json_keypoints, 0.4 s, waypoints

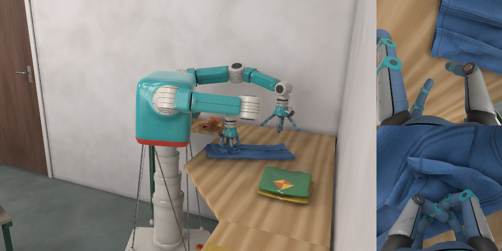R 318 8 5, 0 -1 -100, -17 99 -1, 0, tips 0 9 93, 5 0 102, 0 8 104, -5 0 103. L 580 81 98, 0 0 -100, -42 -91 0, 34, tips 0 24 123, 93 0 111, 0 -24 124, -96 0 109. Base. Camera 197 -1480 564, -6 96 -28, 100 6 0
{"right": {"points": [318.2, 8.6, 124.6, 320.0, -2.1, 4.7, 316.5, 17.6, 4.5], "thumb": [0.0, 8.8, 93.0], "index": [4.7, 0.0, 102.2], "middle": [0.0, 7.9, 103.7], "ring": [-4.6, 0.0, 102.5]}, "left": {"points": [580.6, 81.0, 218.2, 569.0, 56.6, 98.2, 591.8, 105.8, 98.2], "thumb": [0.0, 23.5, 123.4], "index": [93.2, 0.0, 111.2], "middle": [0.0, -24.0, 123.5], "ring": [-96.2, 0.0, 108.5]}, "base": [0.0, 0.0, 0.000]}

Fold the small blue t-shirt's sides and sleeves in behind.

{"right": {"points": [327.6, -1.4, 151.8, 329.5, -12.2, 31.8, 326.0, 7.7, 31.7], "thumb": [0.0, -2.8, 113.9], "index": [3.3, 0.0, 19.3], "middle": [0.0, 4.4, 17.7], "ring": [-5.6, 0.0, 16.6]}, "left": {"points": [580.7, 81.0, 218.1, 569.0, 56.6, 98.1, 591.8, 105.9, 98.2], "thumb": [0.0, 23.6, 123.4], "index": [96.4, 0.0, 108.1], "middle": [0.0, -23.7, 123.4], "ring": [-95.6, 0.0, 108.6]}, "base": [-0.1, 0.0, 0.000]}
